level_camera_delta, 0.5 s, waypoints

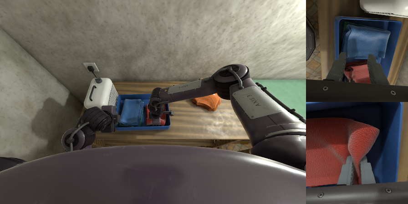R 19 735 277, 0 100 4, 1 4 -100, 11. L -191 549 217, -1 93 38, -2 -38 93, 38. Base. Head 0 60. Camera 761, 0 87 50, 100 0 0

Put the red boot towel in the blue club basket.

R501500497500500500514 L500500500 B500500500 E500500
